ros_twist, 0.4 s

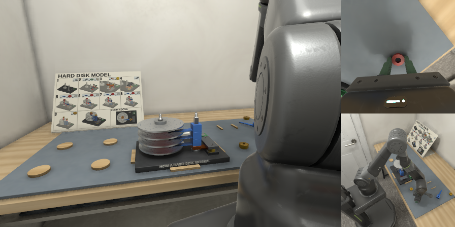R 358 -331 26, 0 0 -100, -82 -57 0, 35. Base. Camera -23 175 261, 92 -32 -24, -34 -94 -3

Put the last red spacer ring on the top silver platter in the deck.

twist: {linear: {x: 0.080, y: 0.141, z: 0.108}, angular: {x: 0.00, y: 0.00, z: 0.30}}
gripper: {position: 0.025}
cmd_vel: {linear: {x: 0.000, y: 0.000}, angular: {z: 0.000}}
